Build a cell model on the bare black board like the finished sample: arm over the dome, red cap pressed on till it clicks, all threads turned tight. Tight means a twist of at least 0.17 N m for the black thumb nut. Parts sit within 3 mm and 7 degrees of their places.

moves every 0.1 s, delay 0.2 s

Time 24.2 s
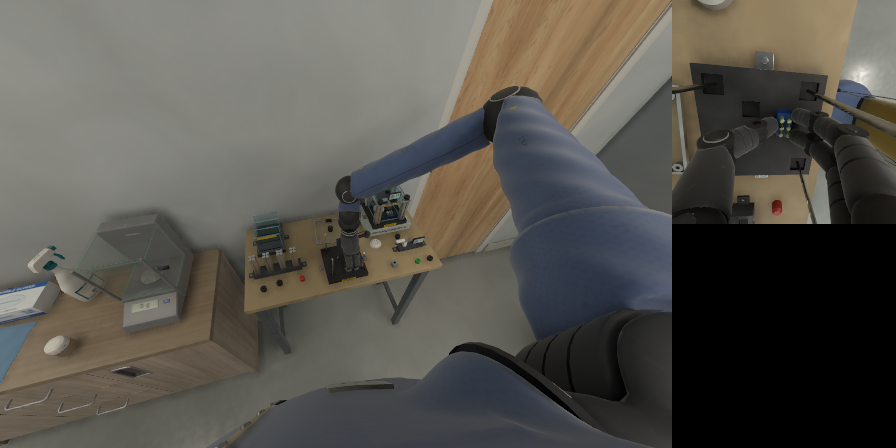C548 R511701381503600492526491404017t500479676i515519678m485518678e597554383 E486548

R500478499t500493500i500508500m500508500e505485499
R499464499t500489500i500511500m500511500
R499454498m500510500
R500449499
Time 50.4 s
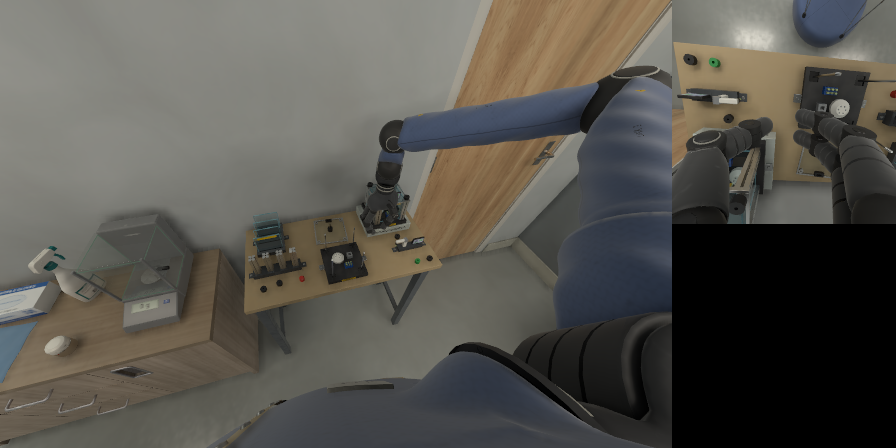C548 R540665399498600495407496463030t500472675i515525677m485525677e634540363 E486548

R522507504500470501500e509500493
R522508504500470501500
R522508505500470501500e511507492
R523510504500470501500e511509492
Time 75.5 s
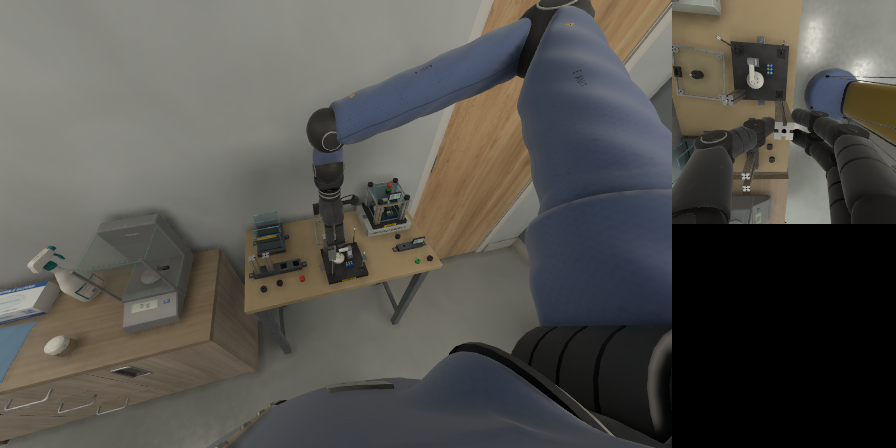C548 R494644367501600495524494403018t500478676i515519678m485519678e593518380 E486548

hold
hold
hold
hold
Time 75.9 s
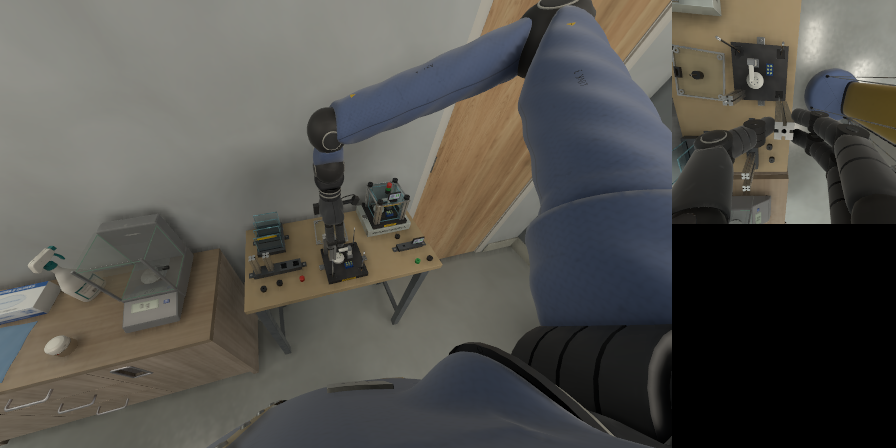C548 R494644367501600495524494403018t500478676i515519678m485519678e592518380 E486548

R499500498501499499500
R499502498501498499500
R498503498501498499500
R498503499
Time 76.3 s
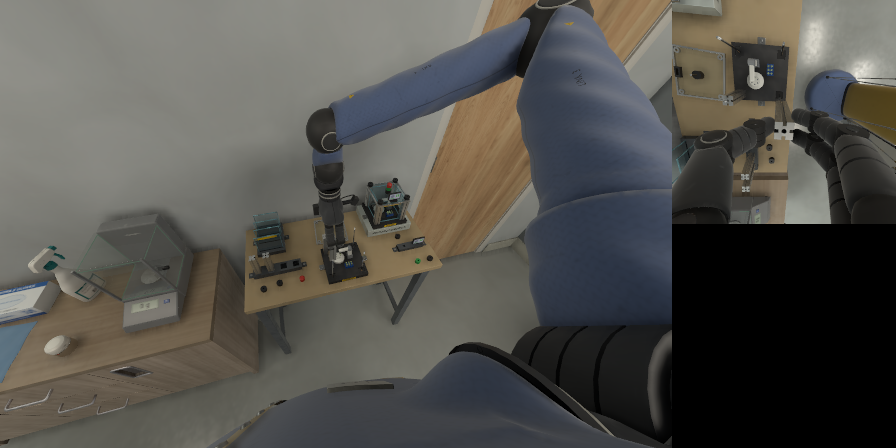C548 R494644367502600495525495403018t500478676i515519678m485519678e591518381 E486548

R499504499e499500500
R500503498e501502500
R500501498e502503500
hold
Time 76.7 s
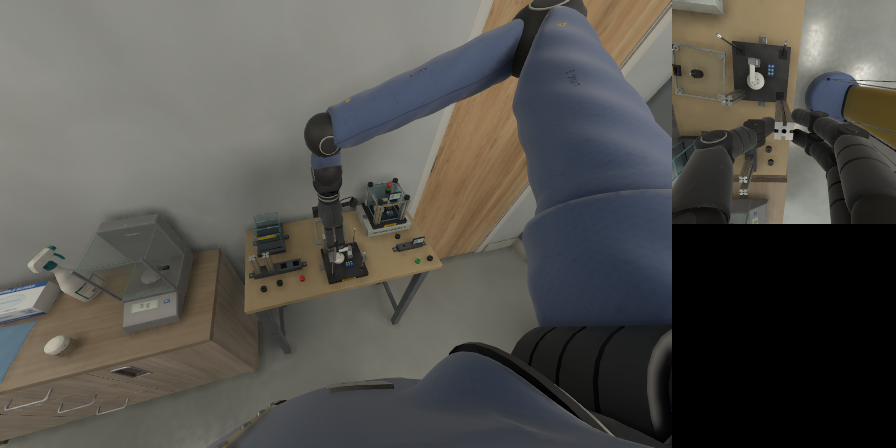C548 R494646367503600496526495404018t500478676i515519678m485519678e590519381 E486548

hold
hold
R499511499
R499526499
R499538499
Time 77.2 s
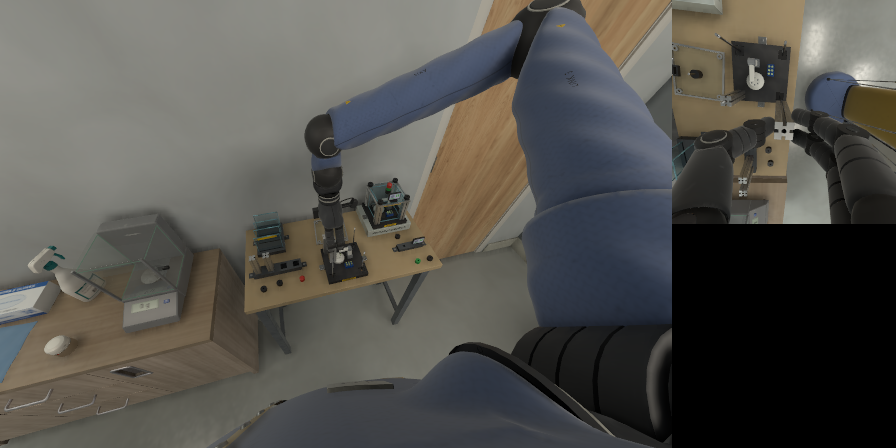C548 R494647367503600496526495404018t500478676i515519678m485519678e589520382 E486548

R499542499e495529507
R500544498e494530506
R500542498e496530505
R500535498
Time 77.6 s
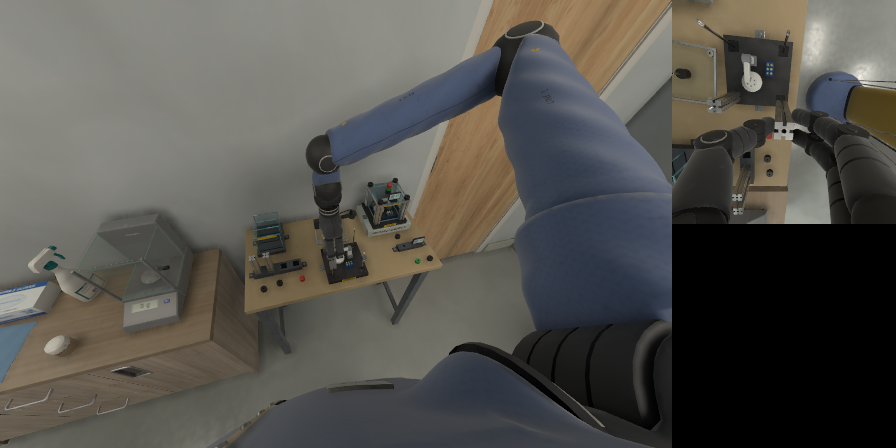C548 R494664368503600495526495404018t500478676i515519678m485519678e586532385 E486548

R499524499
R499514498t500511496i500490496m500492497
R499507498
R499502499
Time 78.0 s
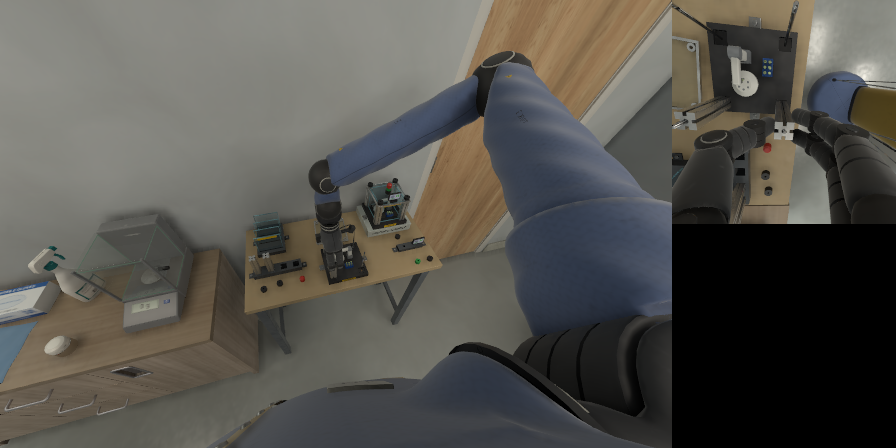C548 R494678368503600495526495404018t500478676i515519678m485519678e584541386 E486548

R499502499
hold
hold
hold
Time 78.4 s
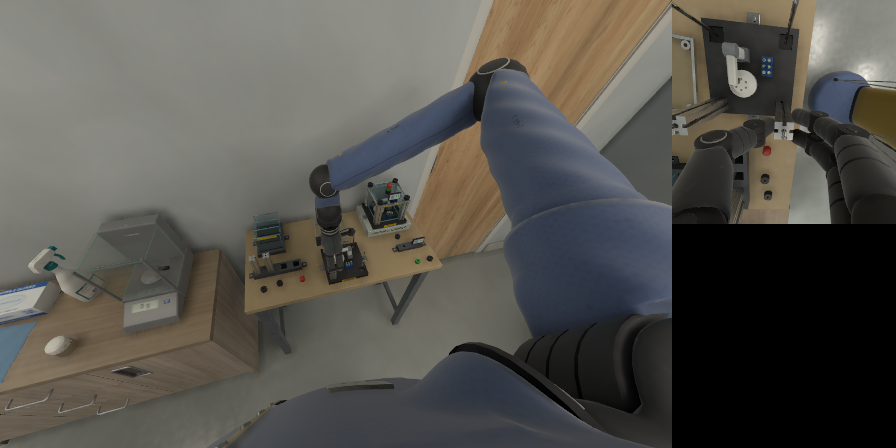C548 R494680368503600496526495404018t500478676i515519678m485519678e584542386 E486548

Rt500508497i500493497m500494498
Rt500503499i500497499m500498499
R499498498t500499500i500501500m500501500
R499496498t500498500i500502500m500502500
R499487499t500497500i500503500m500503500
R498476499t500496500i500504500m500504500
R490468500t500491500i500510500m500510500e496478498
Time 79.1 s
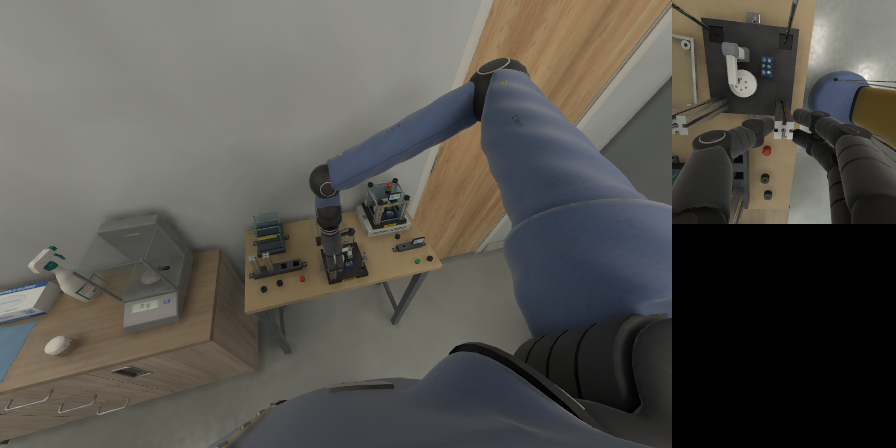C548 R494678368503600496526495404024t500475677i515521678m485521678e585541386 E486548

R479467501m500509500
R463471503i500507500m500507500
R451477505
R444485506e453494507
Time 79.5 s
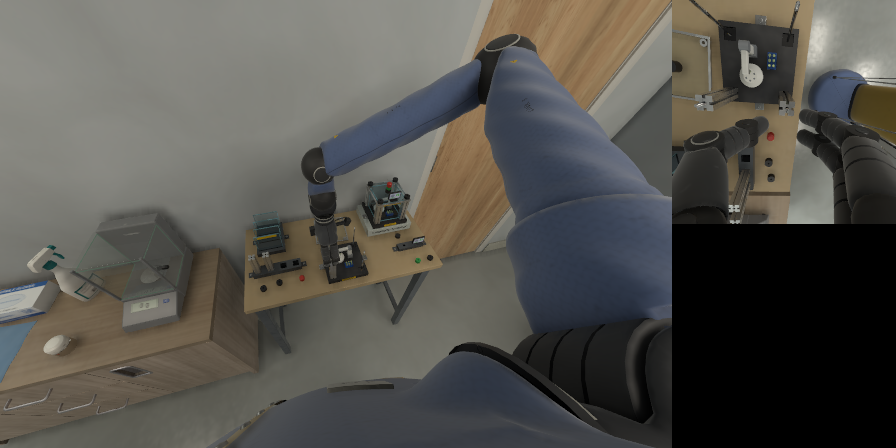C548 R485664369502600496526496403041t500467677i515530678m485531678e578531386 E486548

R443490507500501500500e450496505
R443494506e450499503
R443498505
R443501506
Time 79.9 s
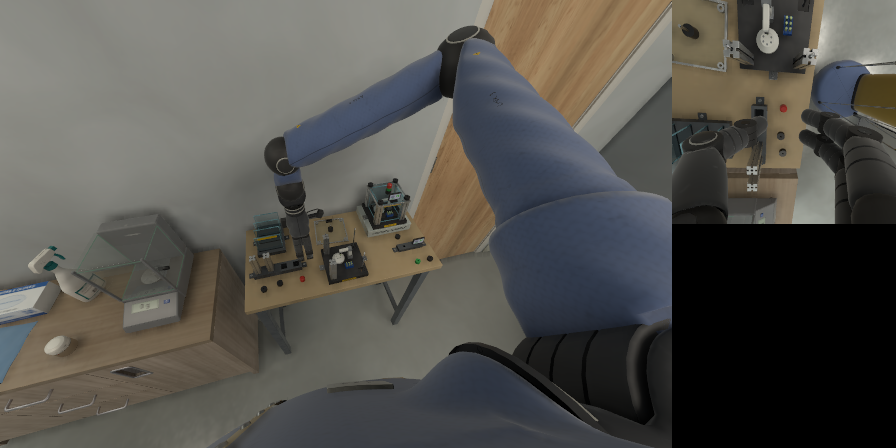C548 R463661372503600495525495403043t500467677i515532678m485532678e557530388 E486548

R444505506
R446512506e454514498
R451518505501500502500e456517496
R465523503
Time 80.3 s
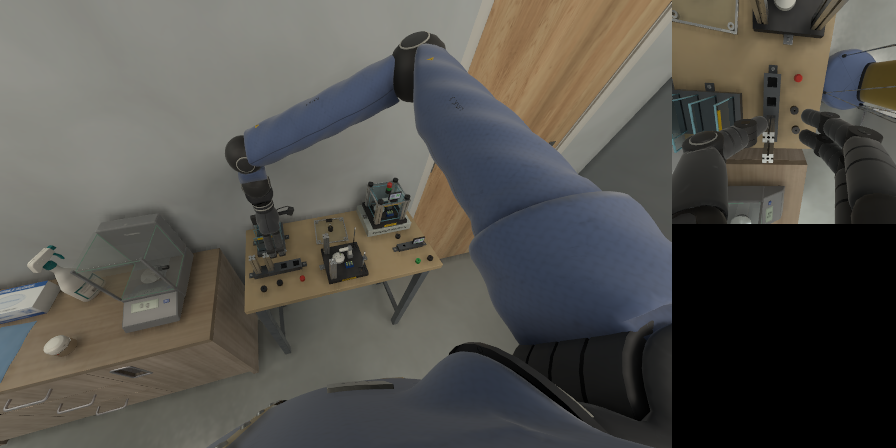C548 R439663375503600495525494403043t500467677i515532678m485532678e535534388 E486548

R482523502
R494514500
R499504499
hold
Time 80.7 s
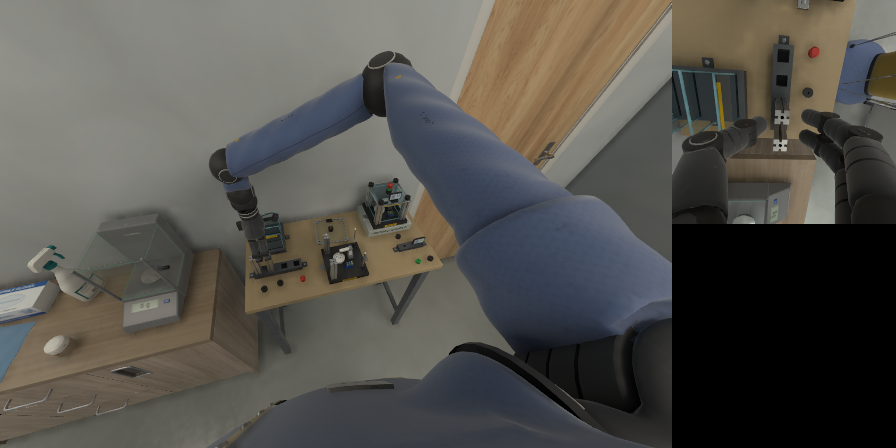C548 R430672376502600495525495403043t500467677i515532678m485532678e526540387 E486548

R500499499
hold
hold
hold
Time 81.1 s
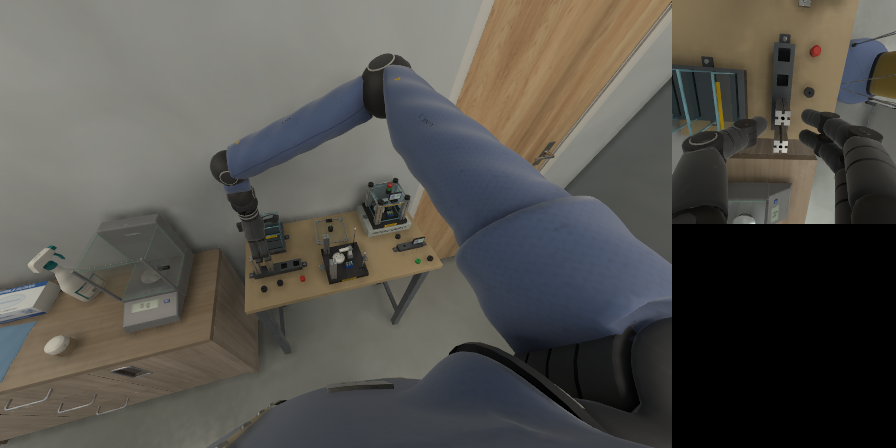C548 R429672376501600496525495403043t500467677i515532678m485532678e526540387 E486548

hold
hold
R500509498500501500500t500504500i500496500m500496500
R500519498499501500500t500505500m500495500
R500522498t500505500i500496500m500495500
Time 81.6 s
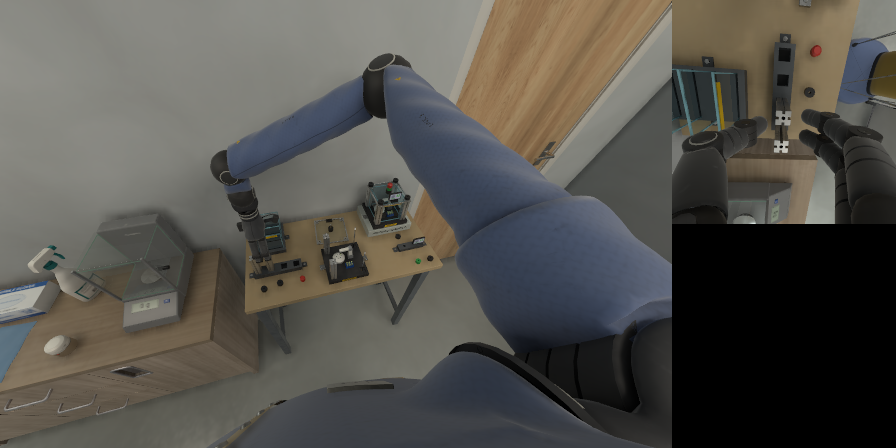C548 R429673377501600496525496403042t500467677i515531678m485531678e526541387 E486548

R499516499t500505500i500496500m500495500
R499511499t500505500i500496500m500495500
R500507499t500505500i500496500m500495500
Rt500505500i500496500m500495500
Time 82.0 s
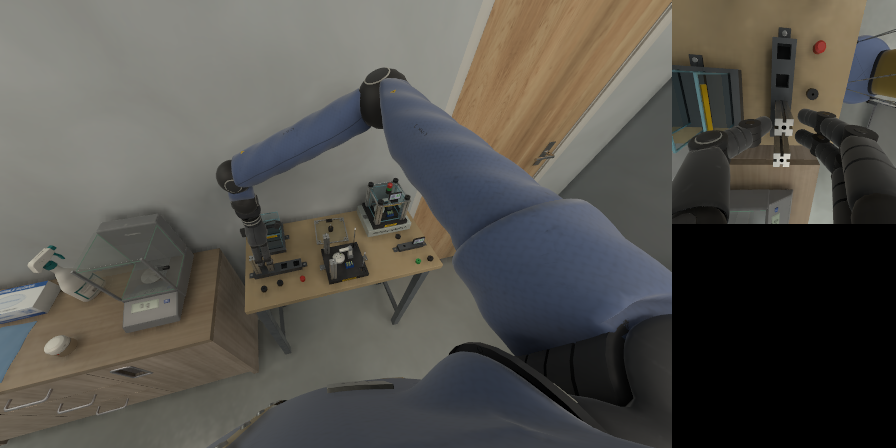C548 R430681376501600494524494403029t500474677i515526678m485525678e525547387 E486548

Rt500505500i500496500m500495500
R499499499t500502500i500496500m500495500
Rt500499500i500496500m500500499
Rt500503499i500499500m500498499
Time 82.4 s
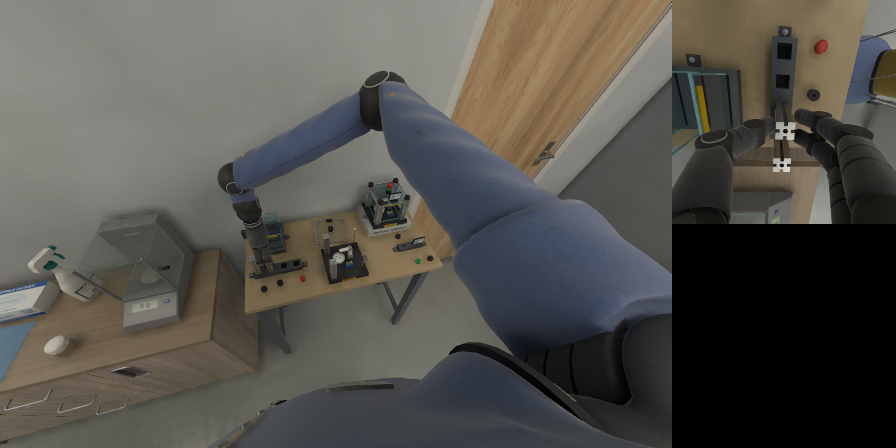C548 R430682376501600495524495403021t500478677i515522678m485521679e525548387 E486548

Rt500508497i500497499m500495498
Rt500513496i500494498m500491498
Rt500511496
hold
R499497498i500493497m500491497
R499487498
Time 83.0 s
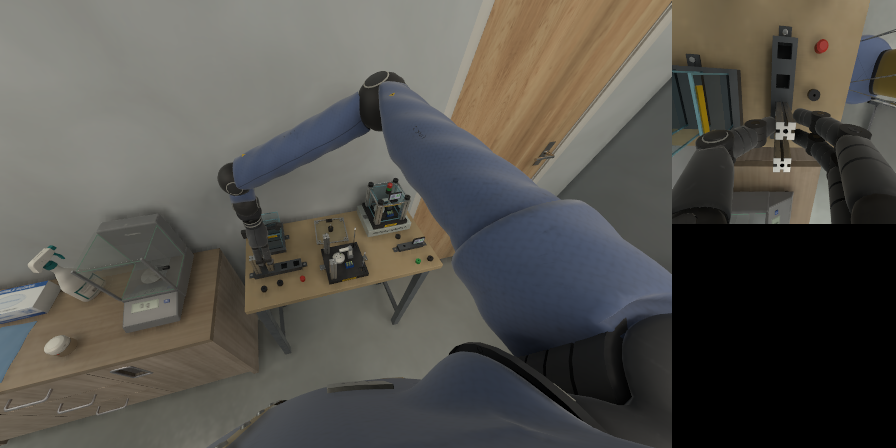C548 R430682376501600495524494403019t500480676i515521678m485520678e525548387 E486548

R500475499t500510496e503484500
R506465501t500511496i500493498m500490497e508475500
R513460503i500492498
R525459508
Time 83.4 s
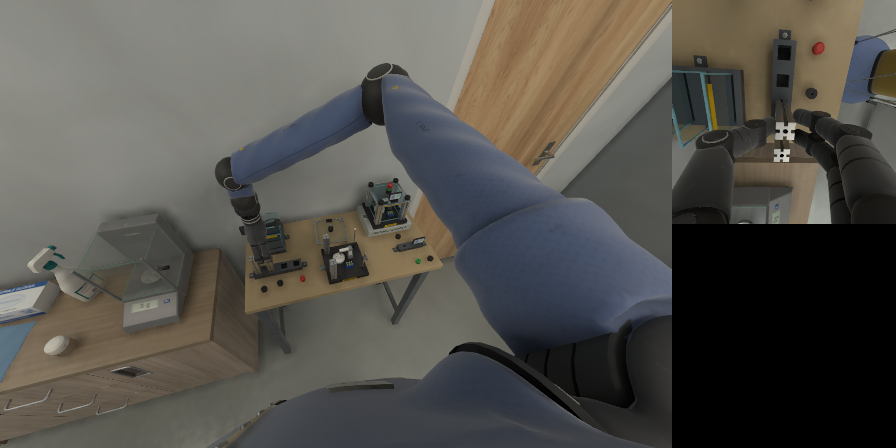C548 R431674376501600495524495403019t500480676i515521678m485520678e527541387 E486548

R536462511
R544467513
R546470514e546479500
R547472515e546480498
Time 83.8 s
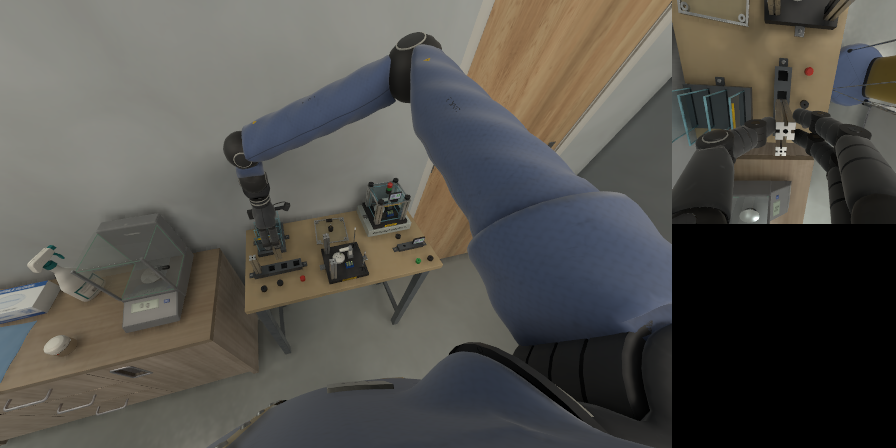C548 R445658381501600495524495403019t500480676i515521678m485520678e544530388 E486548

R548473515e547481496
R548476515e547484494
R549477515499501499500e547484492
R551478516
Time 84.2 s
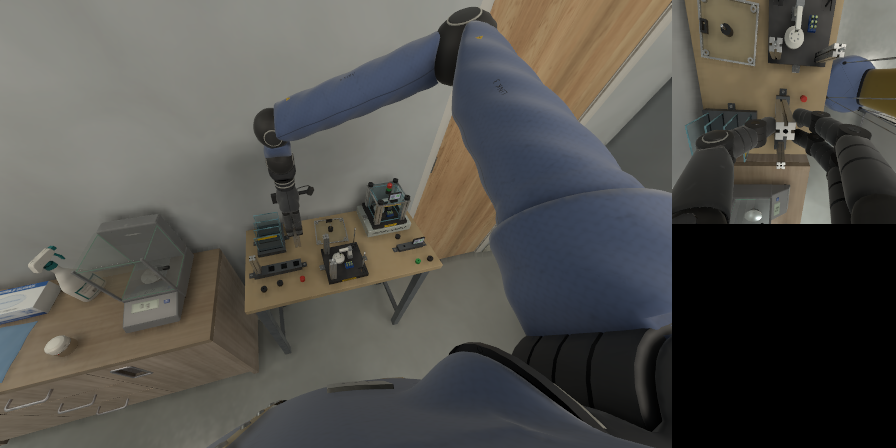C548 R465648388501600495524495403019t500480676i515521678m485520678e565522386 E486548

R551479516
R550482516500500499500
R551484516
R551487516e542494486
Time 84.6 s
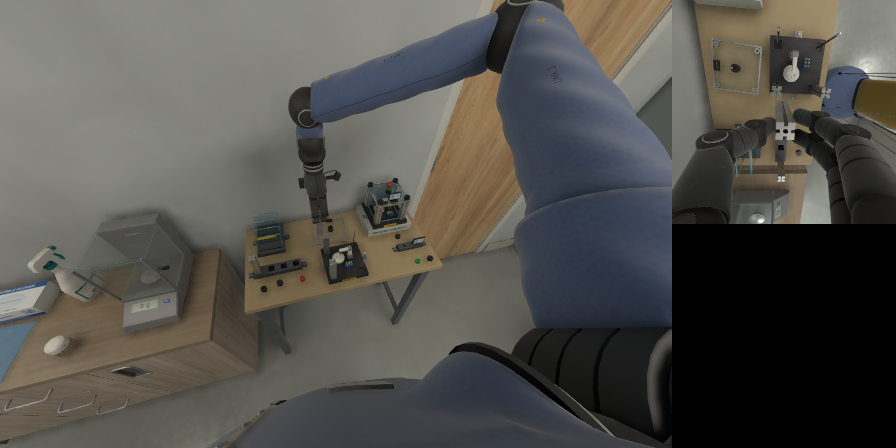C548 R487639395501600495524495403019t500480676i515521678m485520678e586516381 E486548

R552491516e541495485
R548499515500500499500e538500486
R543508513
R527516508
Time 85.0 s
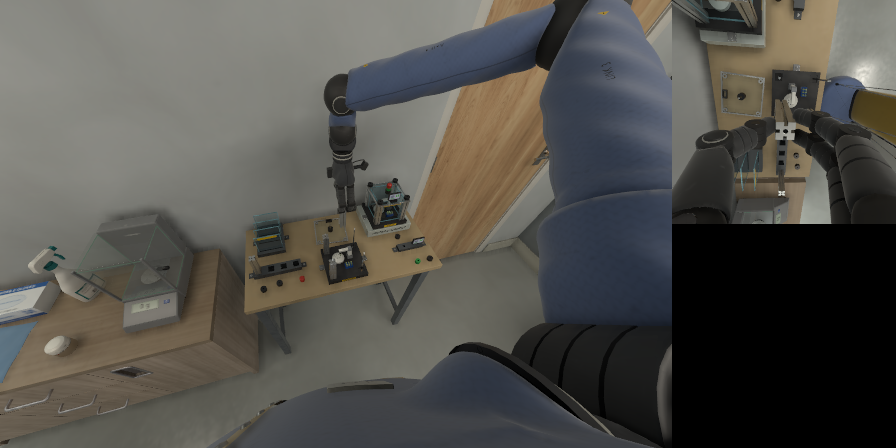C548 R509637402501600494524494403019t500480676i515521678m485520678e604515375 E486548

R512518503
R502512500
hold
hold
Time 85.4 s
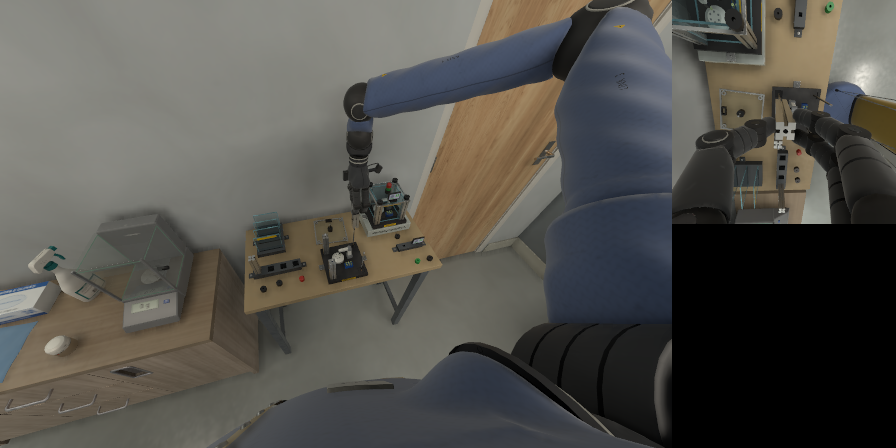C548 R516644405502600494524494403019t500480676i515521678m485520678e609519374 E486548

hold
R500498498
hold
hold
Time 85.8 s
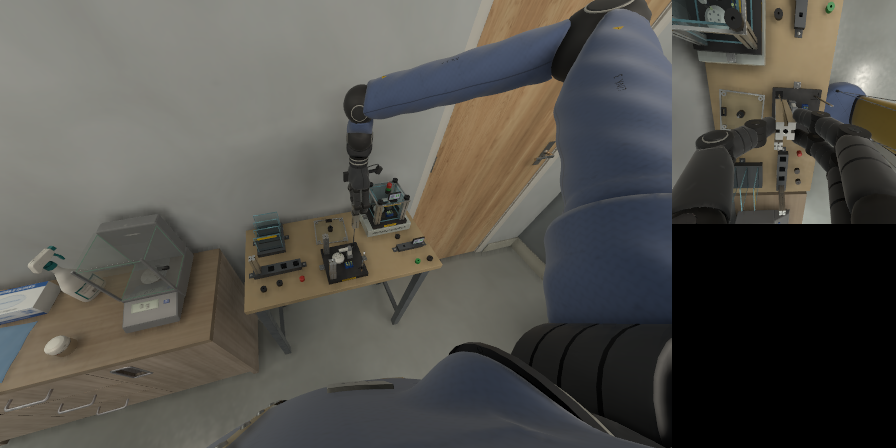C548 R516644405502600495524494403019t500480676i515521678m485520678e609519374 E486548

hold
hold
R499500499499499501500
R499502499
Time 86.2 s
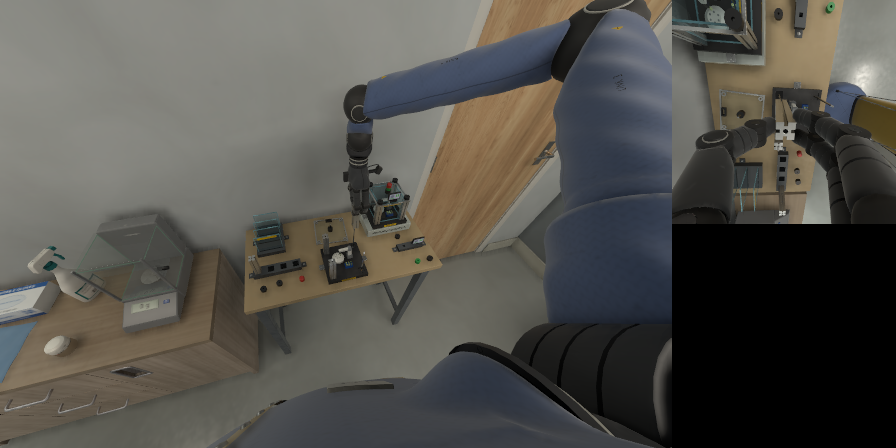C548 R516644405502600495524494403019t500480676i515521678m485520678e609519374 E486548

R499504499499499501500
R498503499
R499503499
R499503498
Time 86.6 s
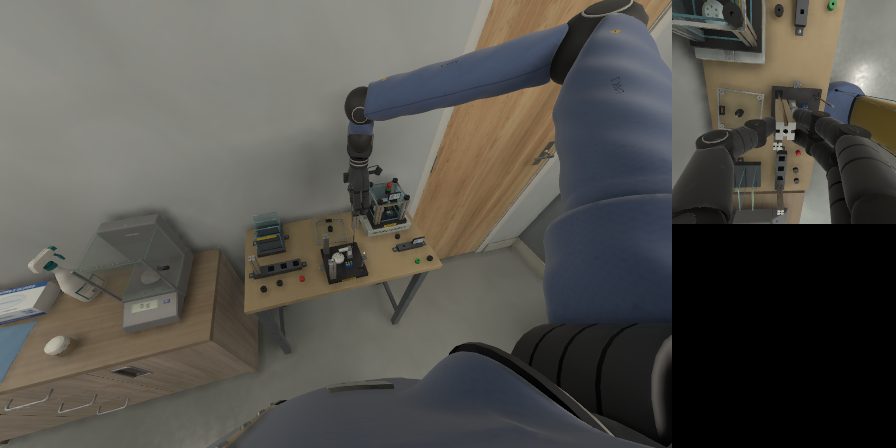C548 R516646405501600493525493403019t500480676i515521678m485520678e609520374 E486548

hold
hold
hold
R499511499
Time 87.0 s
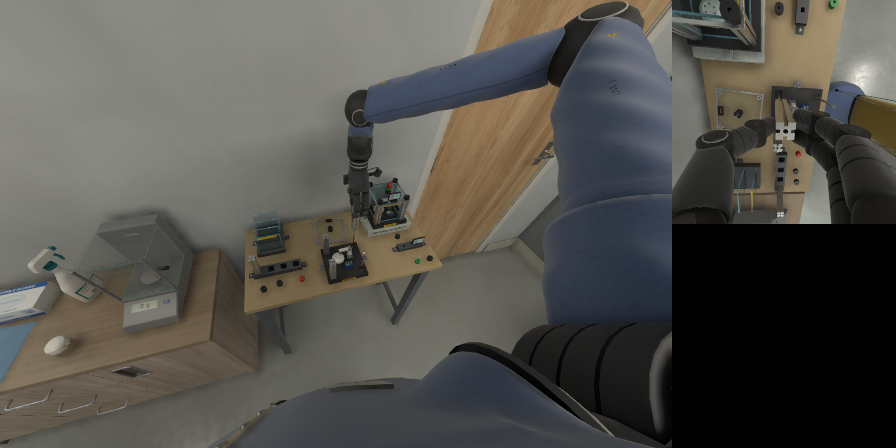C548 R516647405501600493525493403019t500480676i515521678m485520678e609521374 E486548

R499526499e496514505
R499537499
R499541499
R500544498
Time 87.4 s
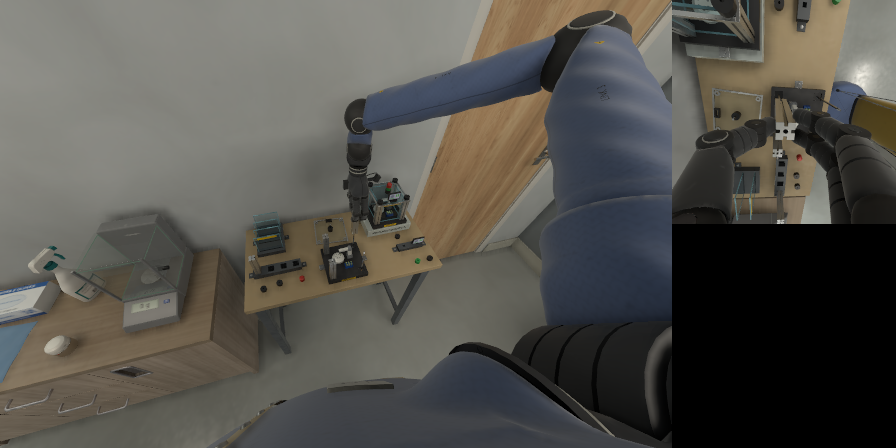C548 R516657405501600493525493403019t500480676i515521678m485520678e607526376 E486548

R500542498e495527506
R499534498e494521505
R499524498
R499514498
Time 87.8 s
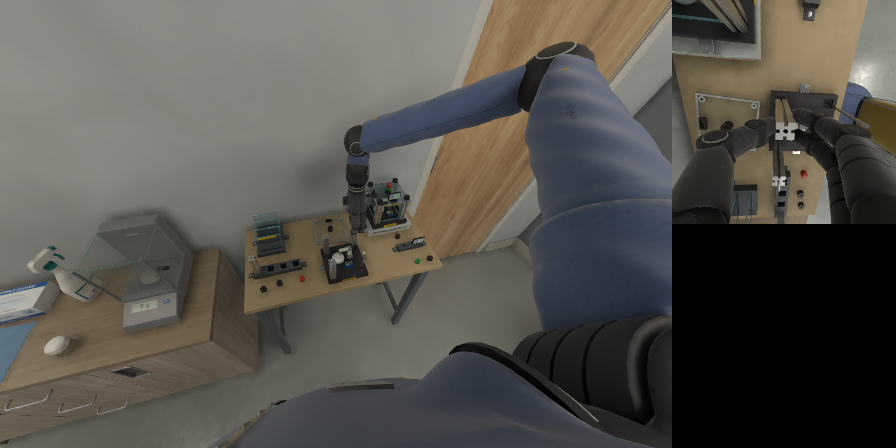C548 R516675405501600492525492403019t500480676i515521678m485520678e604536379 E486548

R499506498
R499503498
R499502498
hold
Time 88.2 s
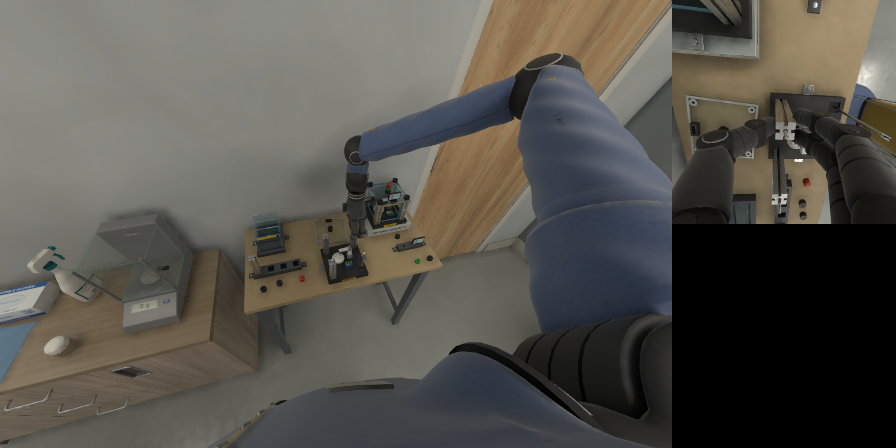C548 R516680405501600493525493403018t500479676i515520678m485520678e604539379 E486548

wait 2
Rt500505498i500496498m500495498
Rt500499500i500499500m500499500
Rt500499500i500502500m500502500
R499497499t500498500i500503500m500503500
R499488499t500497500i500504500m500504500
R498477498t500492500i500508500m500508500
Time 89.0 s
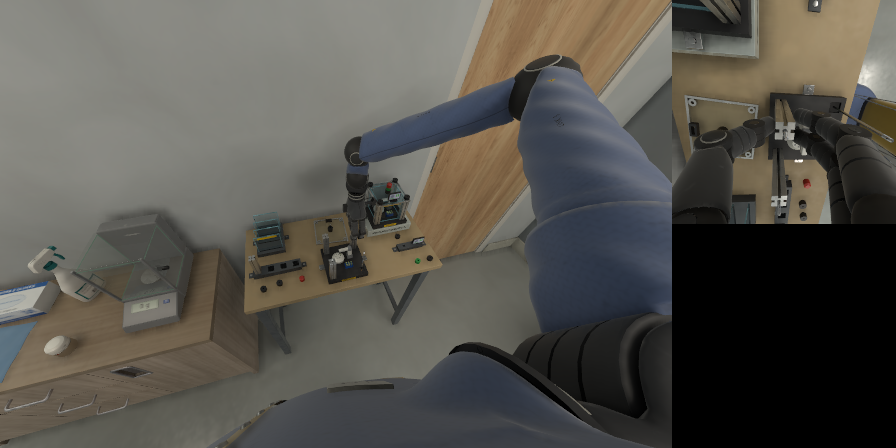C548 R516680405501600493525493403023t500477677i515522678m485522678e604539379 E486548

R493469496t500490500i500508500m500509500
R486468494e492484501
R471471491i500503500e482483505
R458476486
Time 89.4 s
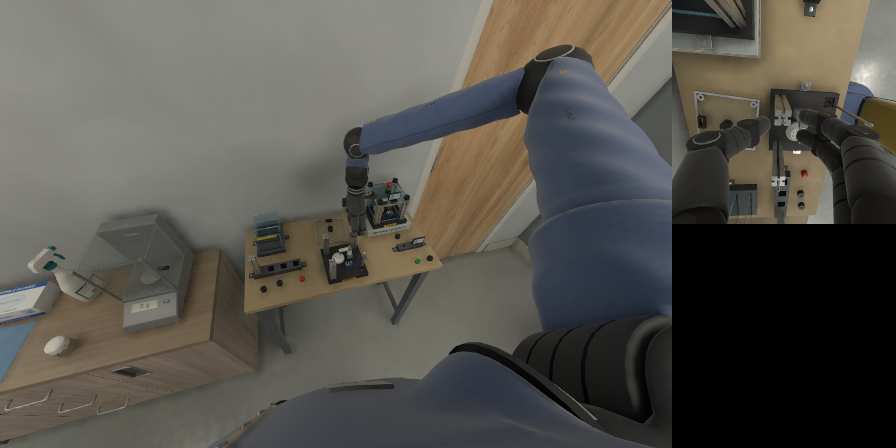C548 R513669404500600493525494403041t500468677i515530678m485531678e604534379 E486548

R451482484500500499500i500501500
R449486483
R449490482e459498511
R449492481e457498510
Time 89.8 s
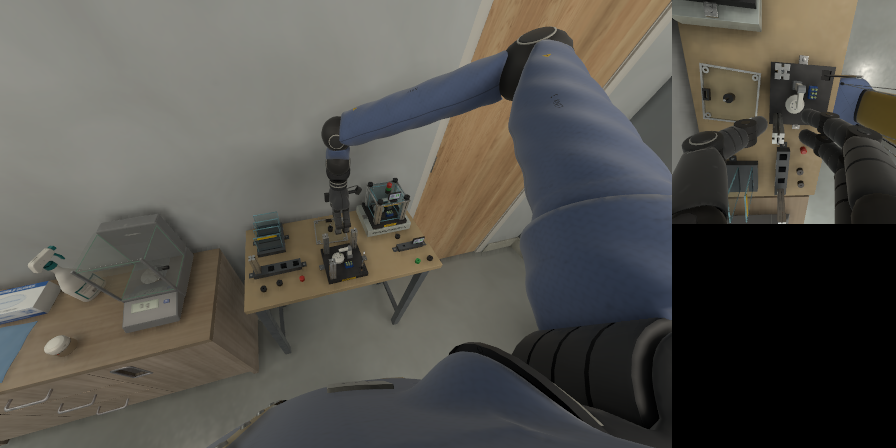C548 R495661398501600494525494403043t500466677i515532678m485532678e590530383 E486548

R449493482501500500500e456501509
R448495482e455504508
R448496482e455504506
R448498482e453504504
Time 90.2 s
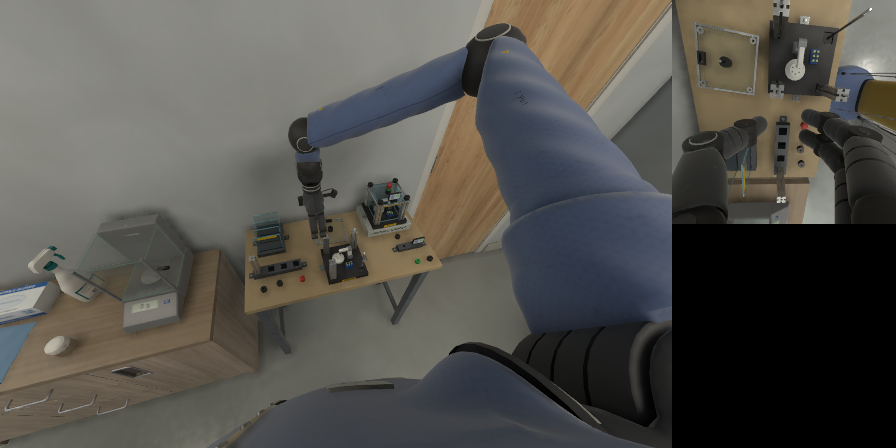C548 R473659391501600494525494403043t500466677i515532678m485532678e570529387 E486548

R449500482e454507503
R448501482e454509502
R448503482501501500500e451509500
R448504482e451509498
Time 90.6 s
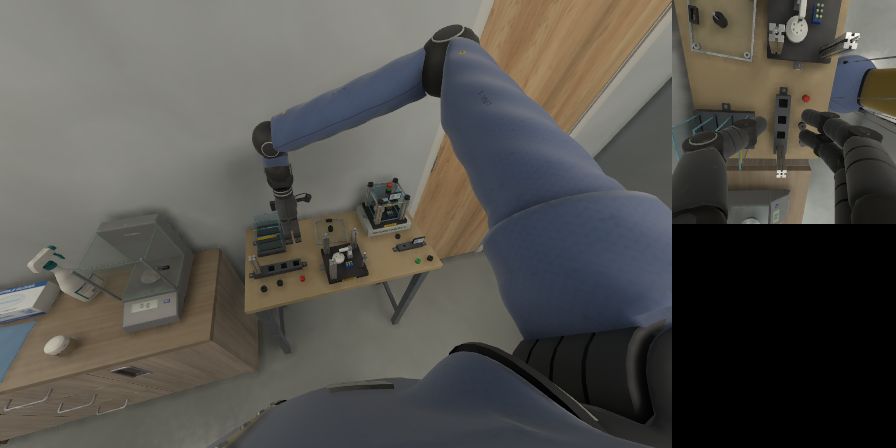C548 R452659384502600494525494403043t500466677i515532678m485532678e550531389 E486548

R448506482e451511496
R449509482e453514495
R451515483501500501500e453516493
R456519484
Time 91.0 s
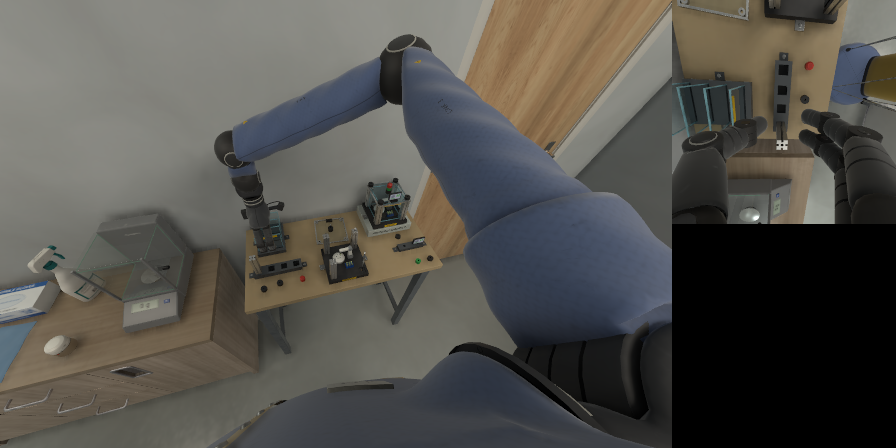C548 R431662378502600494524494403043t500466677i515532678m485532678e529535387 E486548

R470522488
R484521494
R495513498
hold
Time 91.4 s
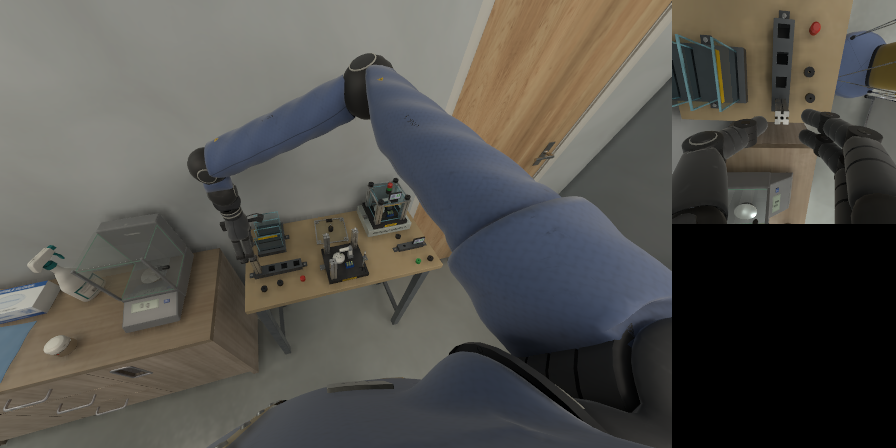C548 R418671373502600495524495403043t500466677i515532678m485532678e515542385 E486548

hold
hold
hold
hold
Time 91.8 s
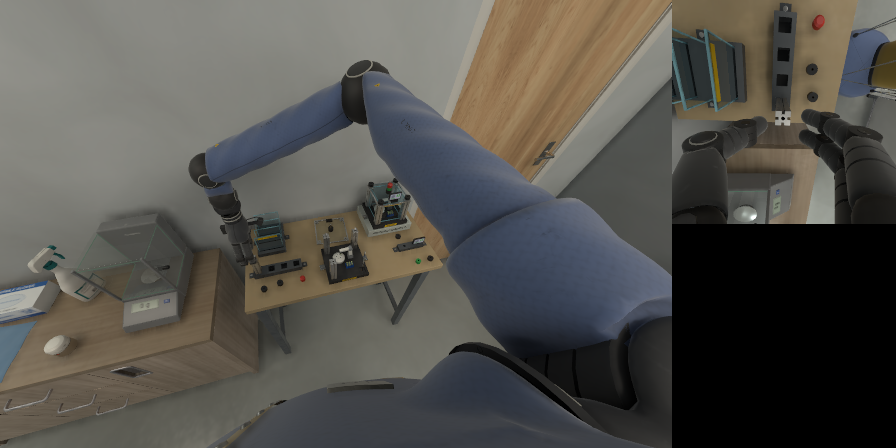C548 R417672373501600495524495403043t500466677i515532678m485532678e515543385 E486548

R499509499t500505500i500495500m500494500
R499519498500499500500
R499521498t500505500i500495500m500494500
R499517499t500505500i500495500m500494500
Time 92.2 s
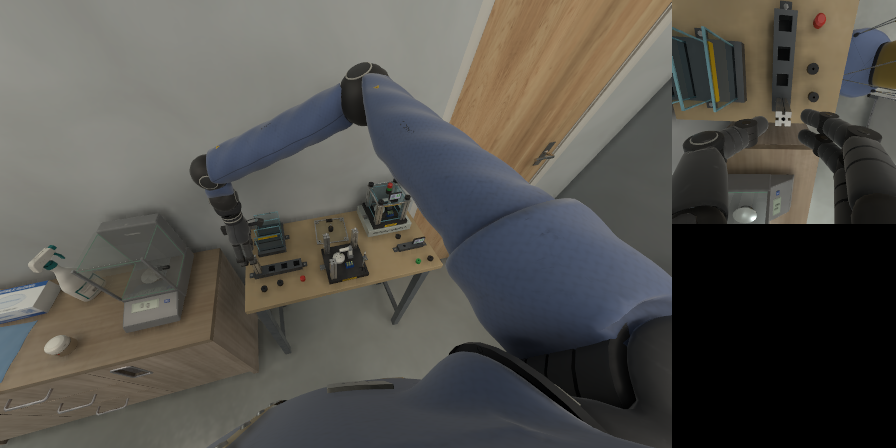C548 R417676373501600495524495403036t500470677i515529678m485528678e514545385 E486548

R500512499t500505500i500495500m500494500
R500507498t500505500i500495500m500494500
Rt500505500i500495500m500494500
Rt500505500i500495500m500494500
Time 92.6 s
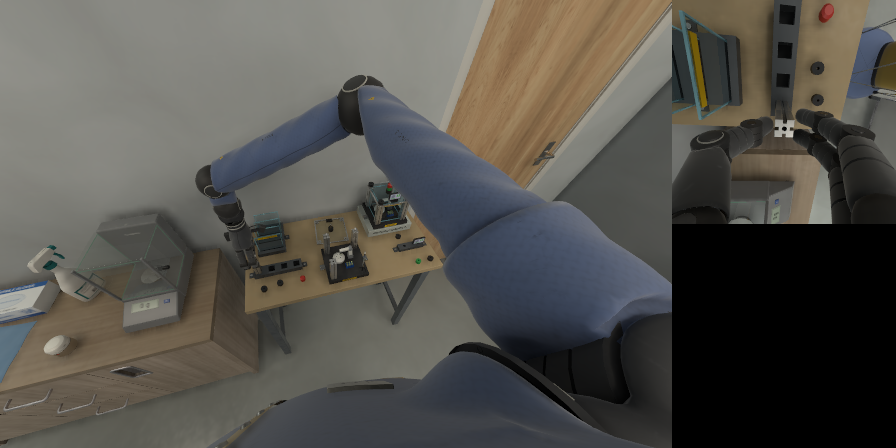C548 R417682373501600495525495403024t500476677i515523678m485521679e513549384 E486548

Rt500499500i500495500m500499499
R499500499t500503498i500498499m500497498
Rt500508497i500496498m500494497
Rt500513495i500494497m500491497
Rt500513496i500492497m500491497
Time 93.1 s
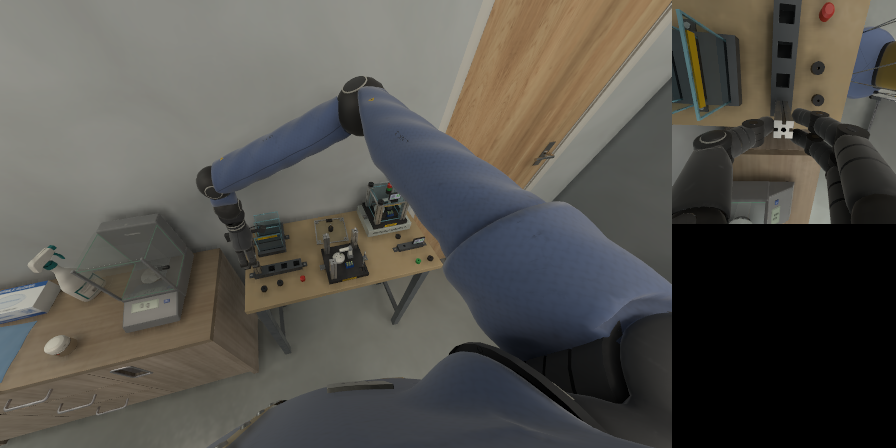C548 R417682373501600495525495403020t500477676i515520678m485519678e513550385 E486548

Rm500490497
Rt500511496
R500497499
R500488499
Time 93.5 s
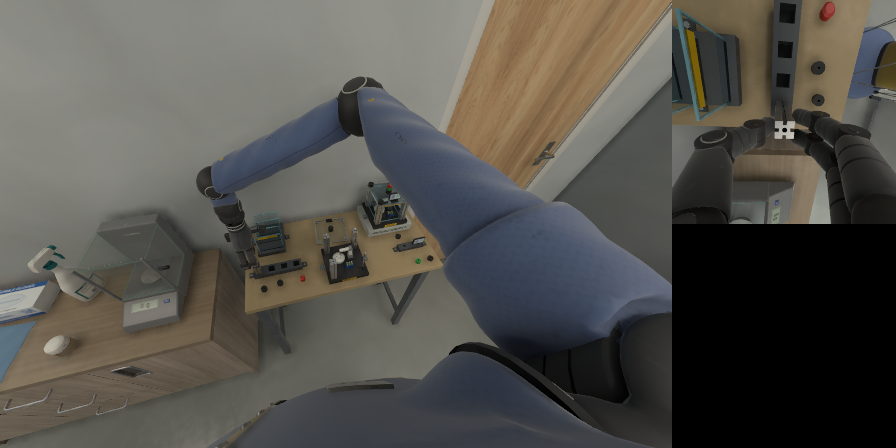C548 R417682373501600495525495403018t500479676i515520678m485518678e513550384 E486548

R500478499
R504469498e506477501
R510463499e512475502
R522462499e523474504
